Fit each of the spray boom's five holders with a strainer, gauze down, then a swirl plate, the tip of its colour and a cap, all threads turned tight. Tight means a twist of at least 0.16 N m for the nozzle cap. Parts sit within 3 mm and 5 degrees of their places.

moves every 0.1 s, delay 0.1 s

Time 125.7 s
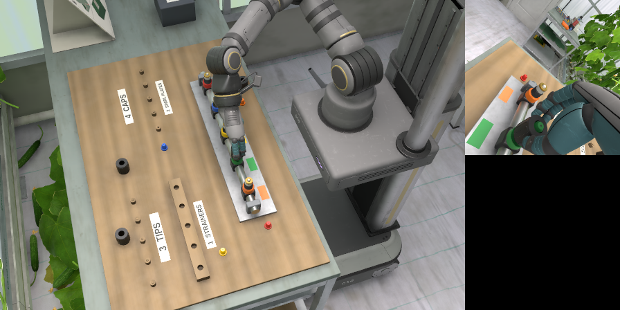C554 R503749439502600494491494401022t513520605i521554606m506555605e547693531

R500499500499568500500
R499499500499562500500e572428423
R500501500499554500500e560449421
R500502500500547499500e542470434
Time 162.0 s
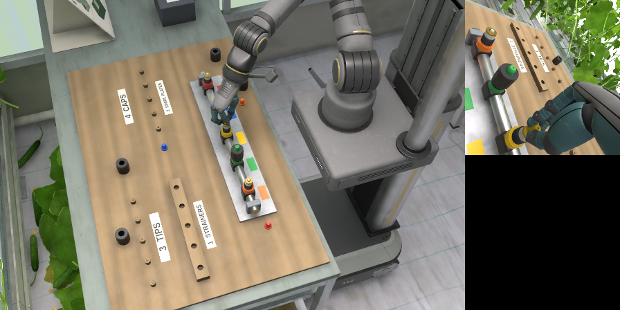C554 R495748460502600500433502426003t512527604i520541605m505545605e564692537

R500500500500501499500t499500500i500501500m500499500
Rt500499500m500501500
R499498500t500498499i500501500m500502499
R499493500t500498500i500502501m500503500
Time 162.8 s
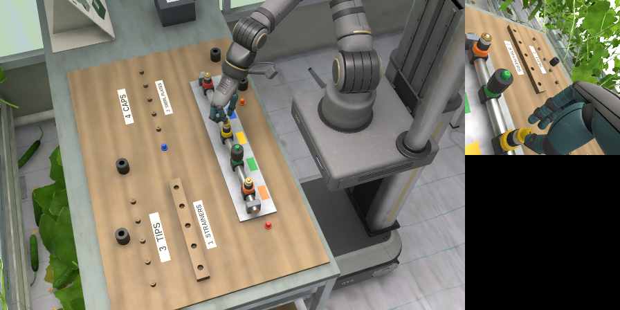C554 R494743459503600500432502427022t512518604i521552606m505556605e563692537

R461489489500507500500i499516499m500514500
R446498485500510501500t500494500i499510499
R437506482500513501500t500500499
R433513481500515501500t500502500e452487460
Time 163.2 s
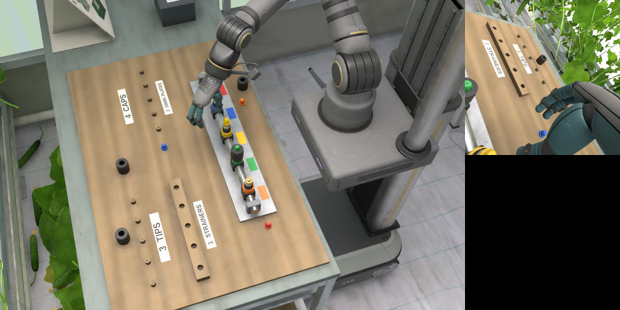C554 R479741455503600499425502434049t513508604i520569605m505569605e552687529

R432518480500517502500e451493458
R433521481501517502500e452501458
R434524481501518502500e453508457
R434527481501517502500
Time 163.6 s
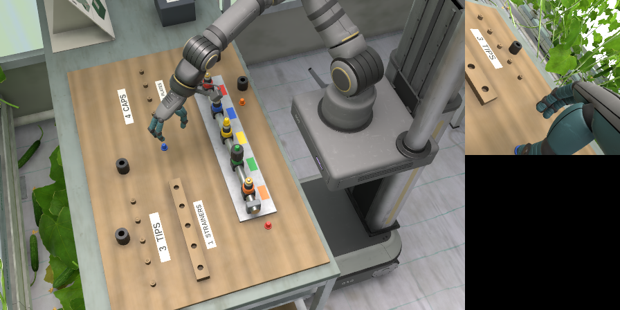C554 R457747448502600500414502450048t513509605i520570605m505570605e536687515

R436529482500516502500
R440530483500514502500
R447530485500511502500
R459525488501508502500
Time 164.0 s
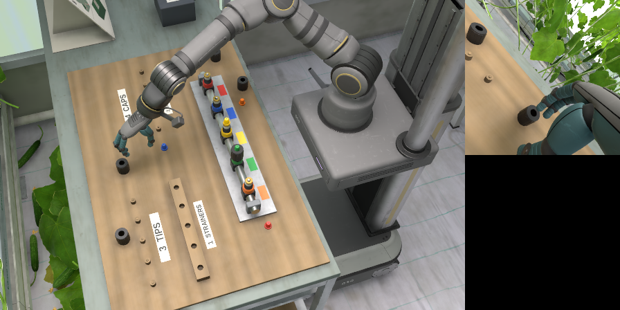C554 R437757442502600499406501465048t513509605i520570605m505570605e522695500

R471519492501505501500
R485511496
R493505499500501501500
R498502500
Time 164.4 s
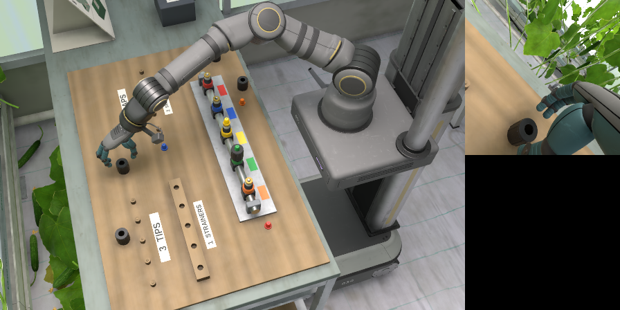C554 R430762439501600500405501469048t513509605i520570605m505570605e517701494

hold
hold
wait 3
R501499501
hold
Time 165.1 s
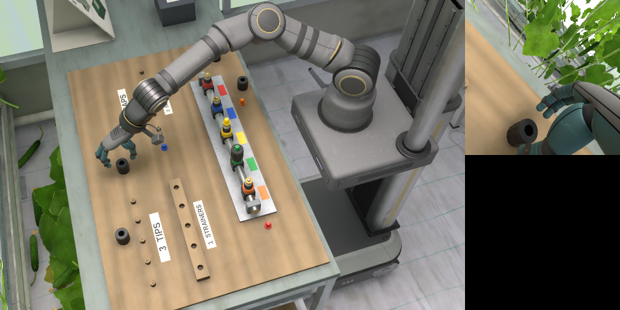C554 R430762439500600500405500469048t513509605i520570605m505570605e517701494

hold
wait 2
R500503499t500505500i500495500m500495500
R500507499e497506501
R500511499i500495500
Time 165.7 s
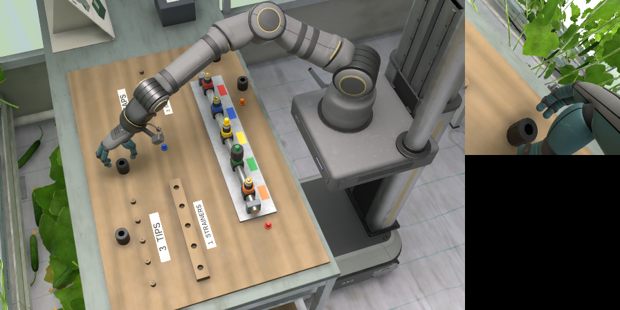C554 R430762439500600500405500469044t513511605i520568605m505567605e517701494

R500512500t500504500i500495500m501495500
R500510500t500504500i500495500m501495500
R500506500t500504500i500496500m500495500
R500503500t500504500i500496500m500495500
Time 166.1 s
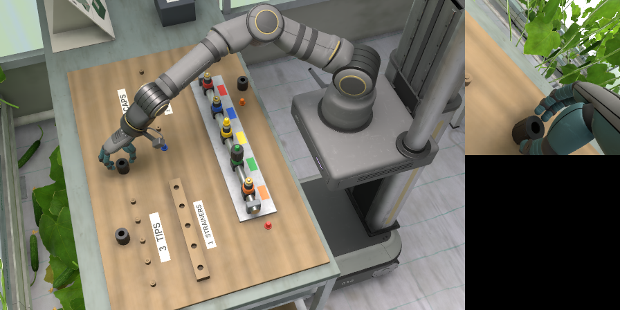C554 R430766439500600500405500469033t513516605i520561605m506561605e516703495

Rt500505500i500496500m500495500
Rt500505500i500496500m500495500
R500499500t500502500i500496500m500498500
R500494501t500503499i500501500
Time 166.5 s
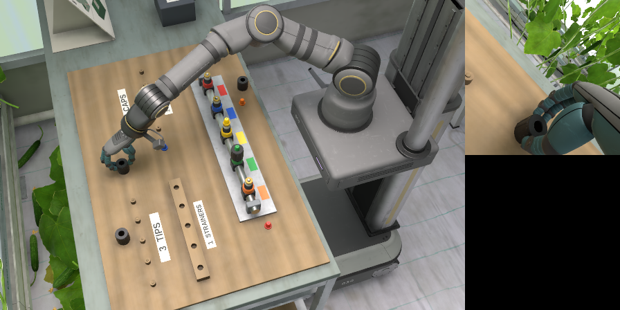C554 R430766439500600500405500469025t513519605i520558605m506557605e516703495

R502487501500497500500t500507498i500499499m500498499
R509477503500489500500t500512497i500497499m500496498
R518470506500478500500t500512497i499495499m500494498
R530465510500464499500t500510498
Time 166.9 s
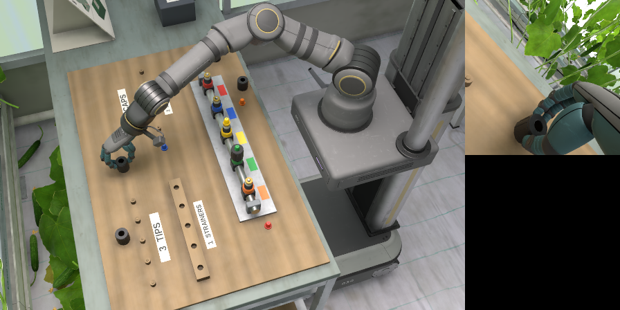C554 R431762440500600500407500463024t513521604i520558605m506557605e518701498

R541464513500451499500i499495499e513511547
R547466514499442500500t501510498e511522546
R549469515499438500500e507527536
R548473515499436500500e502526521
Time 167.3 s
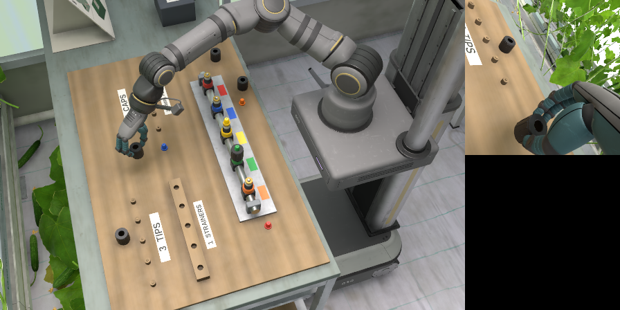C554 R444751444500600501440501420024t513521604i520557605m506557605e522705513

R548477515499436499500e496522507
R548480515499435499500e492517497
R549482514500436499500e491511491
R550484514500436499500
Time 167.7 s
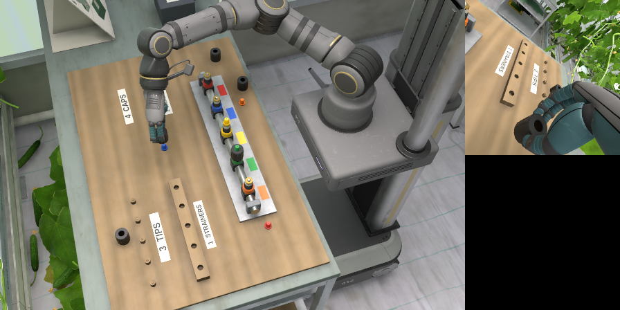C554 R460743449499600500508500400024t513521604i520558605m506557605e520711514

R551486515500436499500
R554488516500436499500e498492492
R557490517501437499500e507477497
R556495517501444499500e515467503
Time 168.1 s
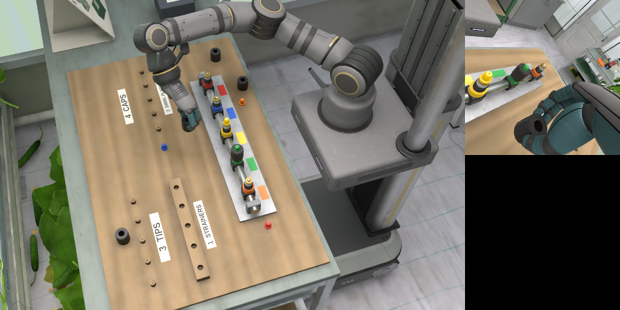C554 R477738454499600499572500431024t513521604i520558605m506557605e520709512

R552499516501454499500e519464506
R541503513501468498500e518472507
R529505509501479498500e513481505
R516504505
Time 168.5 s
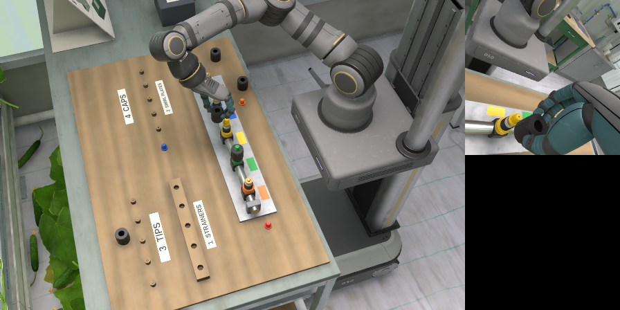C554 R493738459499600500597501475024t513521604i520558605m506557605e526699514

hold
R501501501500499500500
R500500501
hold
hold
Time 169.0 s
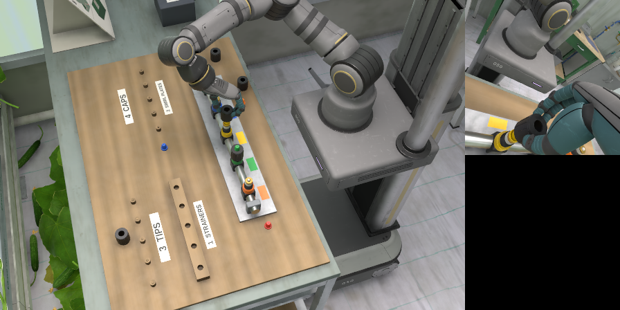C554 R496739460500600500598500481024t513521604i520558605m506557605e527698515

R499503500
R499506499500500499500e500498498
R499511499e501497498
R499514500e502496498
R500516500
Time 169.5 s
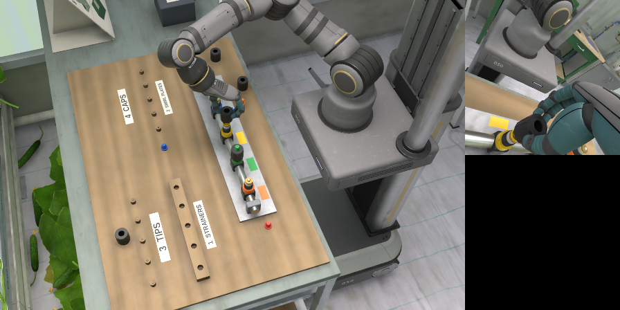C554 R496741460501600500598499481024t513521604i520558605m506557605e527698514

R500517500
R500515500
R500512500
R500509500
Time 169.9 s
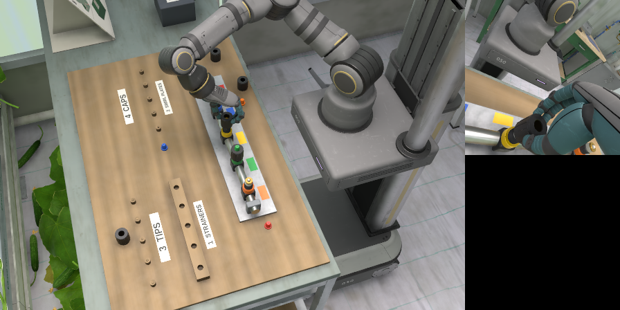C554 R496746460501600500598499481024t513521604i520558605m506557605e526699515

R499506500
hold
hold
R500500500
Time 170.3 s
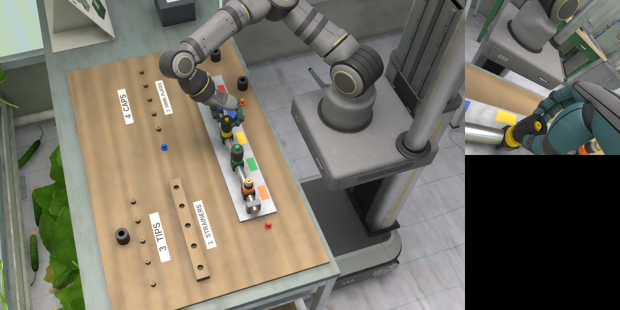C554 R496749460501600500598499481024t513521604i520558605m506557605e526699515

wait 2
R500501500500504500500t501513497i500494498m499493497
R500502500500510500500t501514496i500493498m499492497
R500502501500524500500t501515496
R500501501500538500500i499493499
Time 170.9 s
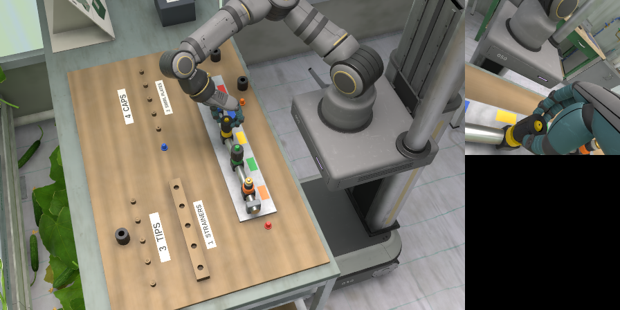C554 R496749460501600500596499471023t513521604i520557605m505556605e528699516

R500500500499554500500
R500500500499565500500
R500500500500572500500
R500500500500574500500e564468519
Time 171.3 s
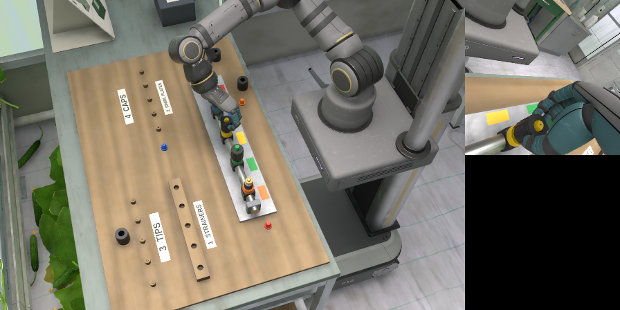C554 R496749460500600499565499424023t513521604i520557605m505556605e541692526

R500500500500575500500
R500500500499575500500
R500499500499575500500
R500499500499574500500
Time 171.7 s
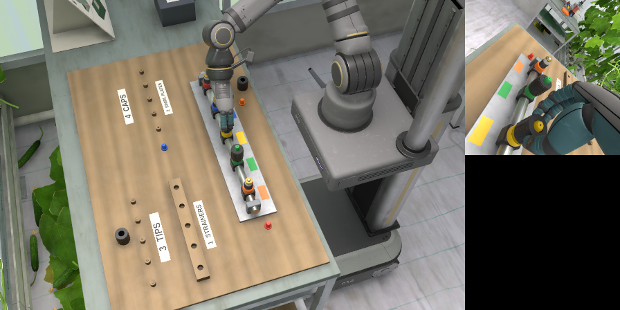C554 R496749460500600500484500401023t512521604i520557605m505556605e564679525

R500500500500569500500
R500501499500562500500e543466434
R500501499500554500500e531478440
R501501499500544499500e519488459
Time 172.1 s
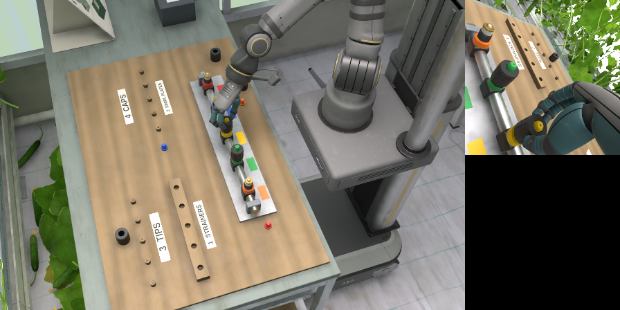C554 R496749460500600500419500442023t512521604i520557605m505556605e580666504

R501501499500536499500
R501501499500531499500t504514497
R500500499500530500500
R500500499500533501500
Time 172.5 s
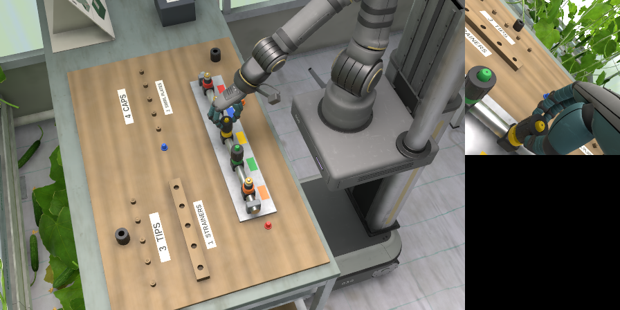C554 R496750460501600500402501481023t512522604i520557605m505557605e582665499

R499500499501545500500
R499500499501558500500e470495479
R499501499501568500500e463494462
R500501499501573500500
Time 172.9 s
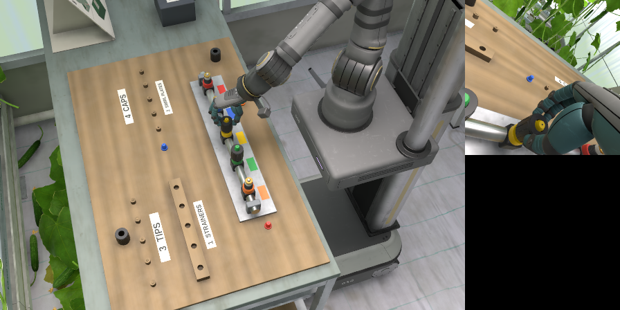C554 R496750460501600499409501542023t513522604i520557605m505557605e574663493

R500500500502575500500e478502417
R500499499502576500500
R499498499502576501500e485523404
R499499498501576501500
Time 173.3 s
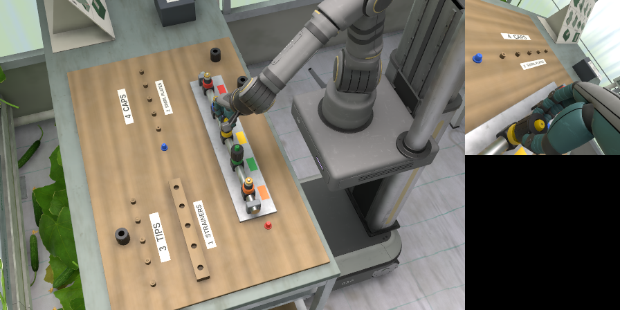C554 R496750460501600500463500593023t515521605i520557605m505556604e568666465

R499500499500575500500e466534439
R499500499499573499500
R499500499499564499500e462528476
R499500499500552499500
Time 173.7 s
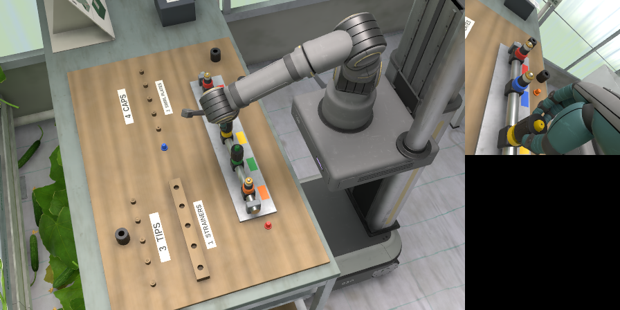C554 R496750460500600500555500584023t514521605i520557605m505556605e557677448

R499499499500533499500
Rt501515496i498492498m500494498
hold
R499499500499501500500
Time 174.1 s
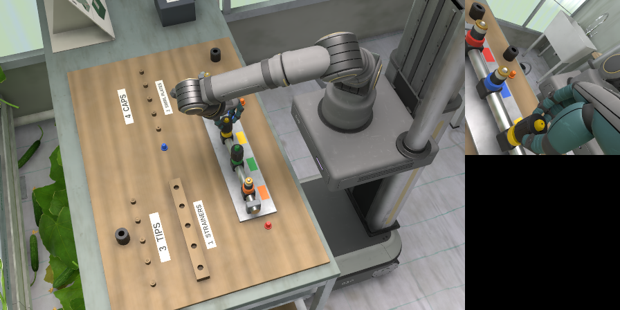C554 R496750460501600500576499565023t514521605i520557605m505556605e552680446

hold
hold
R499500500500500500500
hold
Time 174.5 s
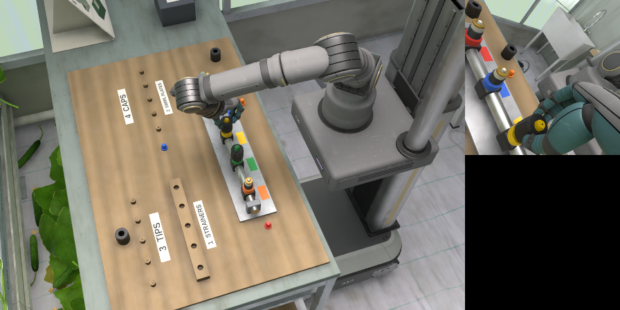C554 R496750460501600500577500564023t513521605i519557605m505556605e551680446

hold
hold
R500499500500498500500t501509498i500495499m500496499
R500499499500497500500t500502500i500499500m500499500
R500499499499496500500t500499500i500501500m500501500
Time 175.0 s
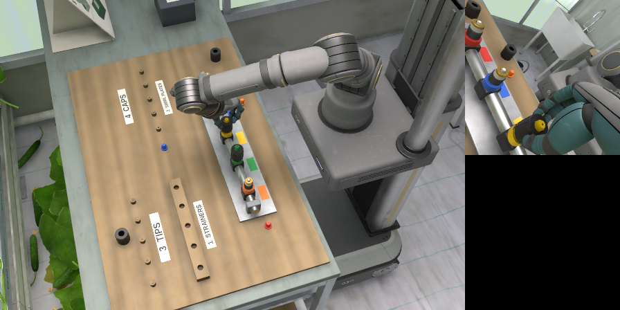C554 R496750460501600501577499564024t513520605i519557605m505556605e552680446

R499499499499493500500t500499500i500502500m500502500
R499500499499483500500t500498500i500502500m500502500
R499500500500471500500t500498500i500503500m500503500e517489504
R500501500500453500500t500496500i500505500m500505500
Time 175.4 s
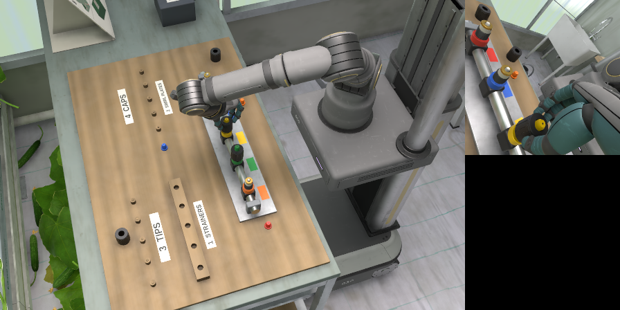C554 R496750460501600500566500575029t513518605i520560605m505559605e554679446

R500501501500438500500e536473523
R500501501500428500500i500502500
R499501501500424500500t500499500e536465557
R499502500500423500500
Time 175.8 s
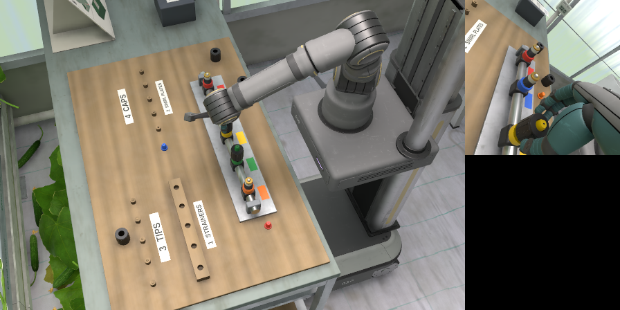C554 R496750460500600500496500600035t513515605i520564605m505563605e566669456

R499504500500423500500
R499505499499423500500e501489613
R499505499499423500500e497505617
R499502499499423501500e503520610
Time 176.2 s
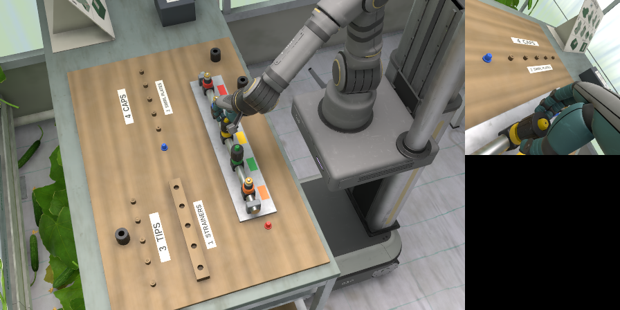C554 R496752460502600500420501560035t513515605i520564605m505563605e568663491

R499500499499424501500
R499499500499425501500
R499499500499426501500
R499499501500428501500
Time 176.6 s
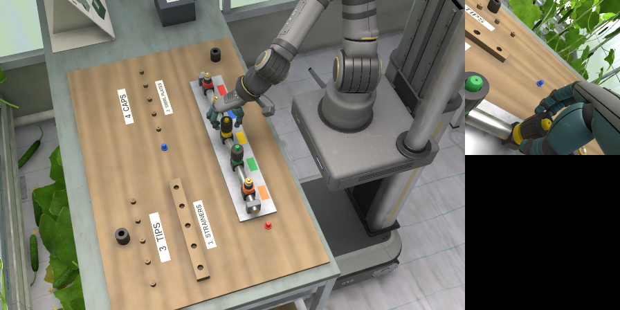C554 R496752460501600500403501477035t513515605i520564605m505563605e569676523

R498500501500429501500
R499501500500428501500
R499501499500425500500
R500501499499423500500e444576509
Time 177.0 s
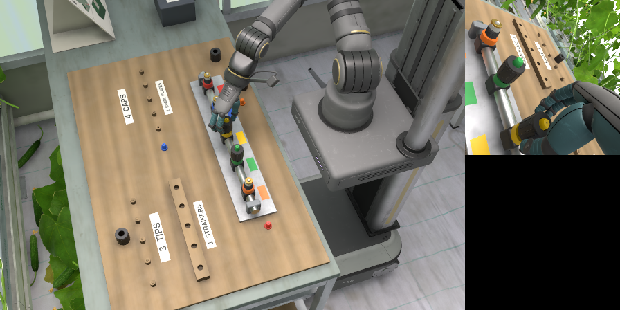C554 R496752460500600501451501413035t513515605i520564605m505563605e558705542

R500501499499422500500
R500501500499422500500e437540476
R500500500500422501500
R500499500500422501500e441512457
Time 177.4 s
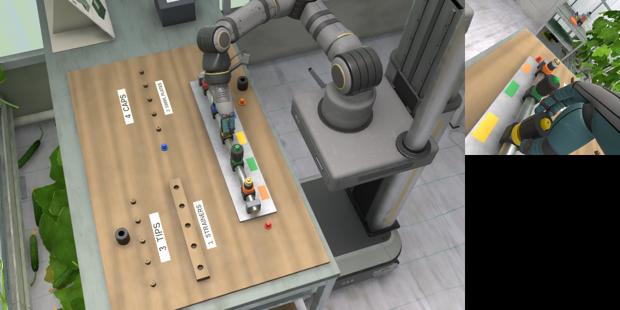C554 R496753460500600500537499407035t513515605i520564605m505563605e538721537

R500499500500423501500e449492453
R500499500501430500500e462474455
R499498500501442501500e475462461
R499498500501461501500e487468473
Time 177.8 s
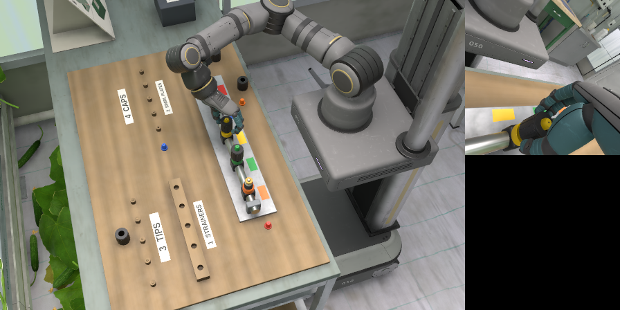C554 R496753460501600500593499464035t513515605i520564605m505563605e524716522

R499498500500479501500
hold
hold
hold
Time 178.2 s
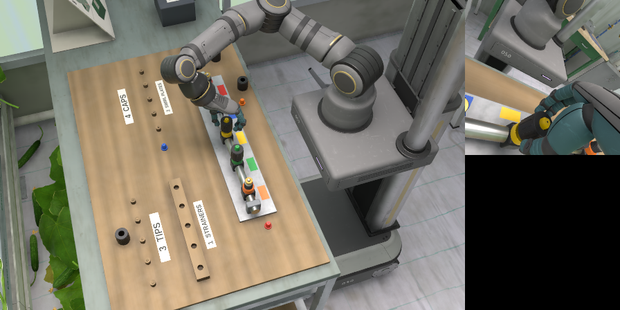C554 R496752460500600499598500482035t513515605i520564605m505563605e523712518

Rt500502500i500499500e501496500
R500499500500502500500t500506500i500495500m500496501e503492500
R500500500500506500500e505487501
R500500500500512500500t500506500i500495500m500495500
